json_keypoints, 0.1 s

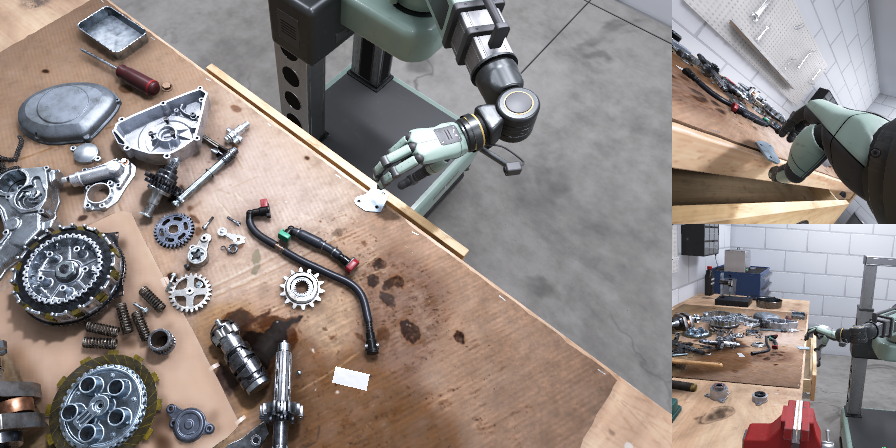R 329 -474 830, -36 -55 -76, -34 -68 65, 50, tips 15 14 125, 24 79 125, 6 79 126, -10 40 66. Camera 541 -900 1535, -29 37 -88, 75 66 3
{"arm": {"points": [372.0, -408.0, 921.0, 340.7, -449.9, 807.5, 317.3, -497.2, 852.8], "thumb": [14.8, 14.4, 124.5], "index": [23.9, 79.0, 125.4], "middle": [6.0, 79.0, 125.6], "ring": [-9.9, 39.9, 66.1]}}

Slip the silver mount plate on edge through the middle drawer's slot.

{"arm": {"points": [379.5, -386.0, 899.1, 337.5, -447.7, 800.0, 324.3, -484.9, 848.5], "thumb": [15.3, 20.1, 124.0], "index": [23.9, 77.1, 125.4], "middle": [6.0, 77.1, 125.6], "ring": [-9.9, 39.9, 64.1]}}
